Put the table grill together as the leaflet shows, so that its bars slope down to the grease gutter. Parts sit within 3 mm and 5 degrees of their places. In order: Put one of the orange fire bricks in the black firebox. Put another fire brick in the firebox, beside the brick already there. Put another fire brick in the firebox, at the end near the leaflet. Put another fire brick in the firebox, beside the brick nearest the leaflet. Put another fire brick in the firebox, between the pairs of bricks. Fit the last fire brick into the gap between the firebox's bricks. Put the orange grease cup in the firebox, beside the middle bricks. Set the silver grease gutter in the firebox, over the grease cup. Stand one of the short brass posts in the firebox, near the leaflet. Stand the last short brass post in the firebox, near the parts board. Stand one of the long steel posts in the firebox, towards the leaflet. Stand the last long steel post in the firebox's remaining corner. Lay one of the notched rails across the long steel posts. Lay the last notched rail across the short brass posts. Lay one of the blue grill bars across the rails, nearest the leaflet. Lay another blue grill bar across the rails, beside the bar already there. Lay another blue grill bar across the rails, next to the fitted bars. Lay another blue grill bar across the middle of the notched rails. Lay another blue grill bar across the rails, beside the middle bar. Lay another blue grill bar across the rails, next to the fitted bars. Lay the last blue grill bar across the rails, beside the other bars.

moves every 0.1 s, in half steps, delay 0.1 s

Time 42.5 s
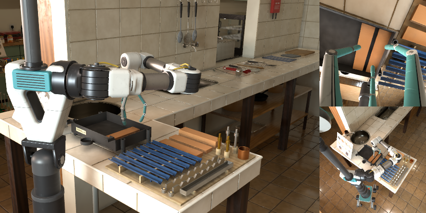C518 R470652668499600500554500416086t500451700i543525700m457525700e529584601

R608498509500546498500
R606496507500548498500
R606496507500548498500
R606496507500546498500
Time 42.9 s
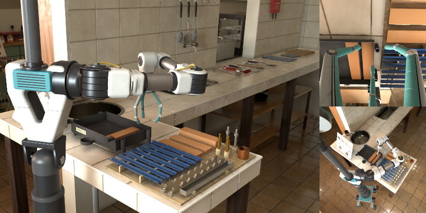C518 R489652669499600500529500404086t500451700i543525700m457525700e534583593

R606498507500546498500
R606498507500546500500
R606498507502548498500
R606498507502546498500
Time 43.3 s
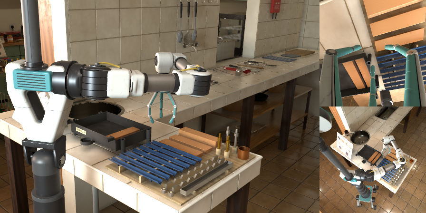C518 R508652671499600499501499400086t500451700i543525700m457525700e536582586

R606496507502546498500
R606496509500546498500
R604496509500546498500
R604498509500548498500
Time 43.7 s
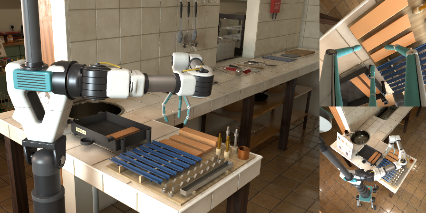C518 R528652672499600500473500404086t500451700i543525700m457525700e538582583

R602498507500546498500
R594506505500544498500
R578514505502538498500
R552532502502530498500
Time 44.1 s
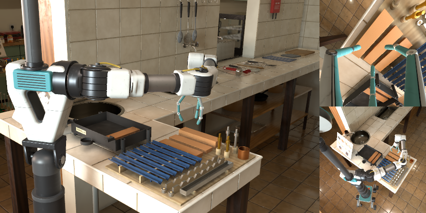C518 R546652674499600499447499415086t500451700i543525700m457525700e537582585

R528548500502520498500
R510556498500514498500e496516506
R500554498500510498500
R496536498
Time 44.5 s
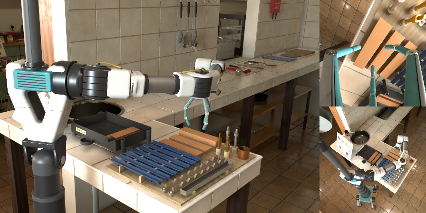C518 R553660674500600500435500424086t500451700i543525700m457525700e536584586

hold
hold
hold
hold
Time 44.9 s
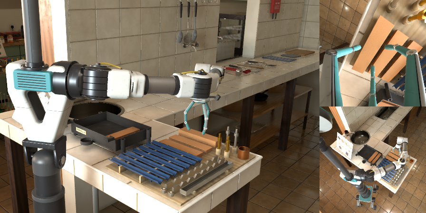C518 R553665674500600500433500426086t500451700i543525700m457525700e536585586

R496516500
R494536500
R492548500
R494544500
R494526500
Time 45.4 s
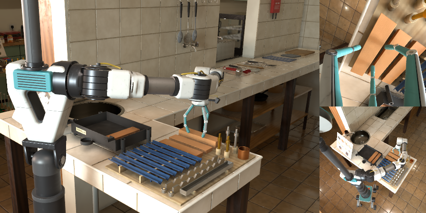C518 R553670674500600500433500426086t500451700i543525700m457525700e536587587

R496510498
hold
Rt500503500i498499500m502499500
Rt500508500i493496500m507496500
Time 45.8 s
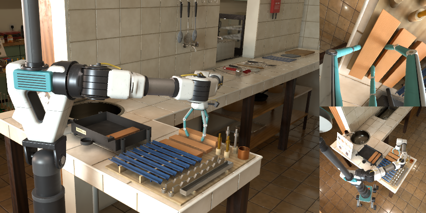C518 R553674675500600500433500426086t500451700i543525700m457525700e535589587

Rt500512500i490494500m510494500
Rt500506500i490494500m510494500
Rt500504499i496498499m504498499
Rt500513497i489492497m511492497
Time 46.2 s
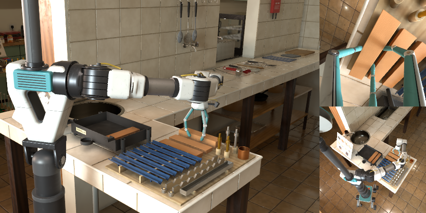C518 R553674675500600500433500426070t500456700i535521700m465521700e535589587

Rt500522495i481486494m519486494
Rt500524495i481485495m519485495
Ri487485496m513485496
Rt500521496i492484497m508484497
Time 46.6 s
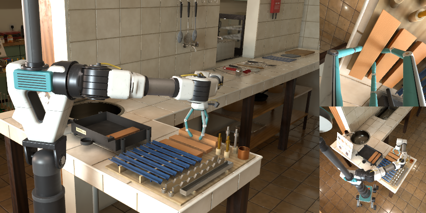C518 R553674675500600500433500426058t500458699i525520698m475520697e535589587

Ri494483497m506483497
Ri494482497m506482497
hold
Ri495482497m505483497
hold
Rt500523496i497482497m503483497
hold
Ri498482498m502482498
hold
R498494500i499482498m501482498
hold
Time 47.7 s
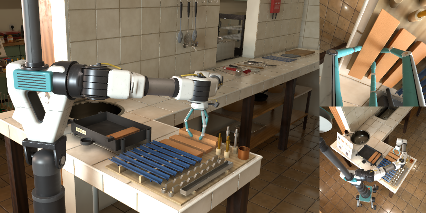C518 R553674675500600500433500426058t500455699i526517698m474517698e535589587

hold
hold
R496462498502496500500t500523496i500483497m500484497
R492428498502490500500t500521497i501485498m499485498
